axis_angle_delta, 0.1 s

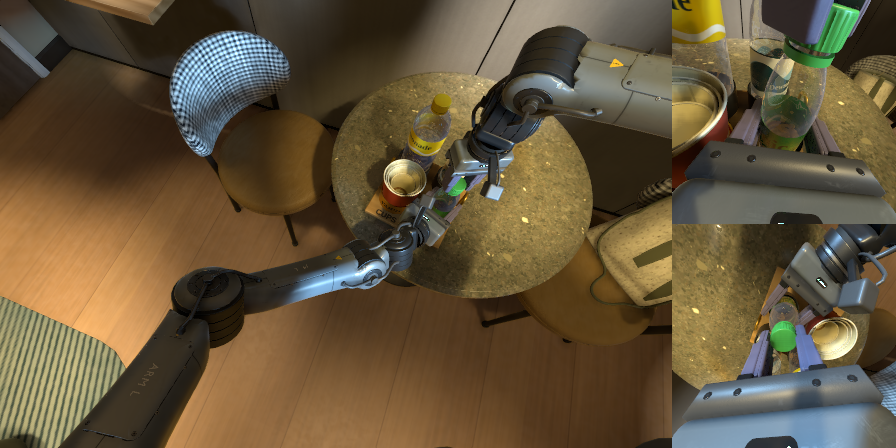R 477 -311 981, 0 1 -100, 8 100 1, 34. L 483 -321 874, 55 -78 -31, -81 -58 2, 56. Base. Camera 215 -9 1542, 36 -6 -93, -17 -99 0

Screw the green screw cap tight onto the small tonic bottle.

right position: -0.1 -0.1 0.0; rotation: -0.75 0.30 -0.59 0.5; gripper: 4.8
left position: 0.0 0.0 0.0; rotation: -0.19 0.89 0.41 0.3; gripper: 5.4
base: 0.0 0.0 0.0
